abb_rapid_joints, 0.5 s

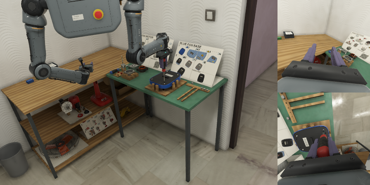R joints -5 -8 45 103 -34 -95 -49, 303 -436 230, -2 0 -100, -60 80 1, 30. L joints -5 18 -55 80 52 9 -155, 458 118 271, 99 -8 -6, -8 -100 0, 50. Torso joints 744. Base. Camera -1214 -107 933, 86 -7 -51, -14 -98 -11
T_ROB_R: MoveAbsJ [-5.5,-8.5,44.8,103.2,-33.5,-94.9,-48.5], vmax, fine, tool0;
T_ROB_R: g_MoveTo 29.9;
T_ROB_L: MoveAbsJ [-4.7,18.1,-55.3,80.4,51.9,8.5,-154.7], vmax, fine, tool0;
T_ROB_L: g_MoveTo 49.6;
Set_torso [743.9];
Set_base [0.0,0.0,0.0];

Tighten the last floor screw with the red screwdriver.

T_ROB_R: MoveAbsJ [-9.0,-7.2,36.6,104.4,-5.2,-93.1,-5.1], vmax, fine, tool0;
T_ROB_R: g_MoveTo 0.3;
T_ROB_L: MoveAbsJ [-4.7,18.1,-55.3,80.5,51.9,8.5,-154.8], vmax, fine, tool0;
Set_base [-0.1,-0.1,0.0];
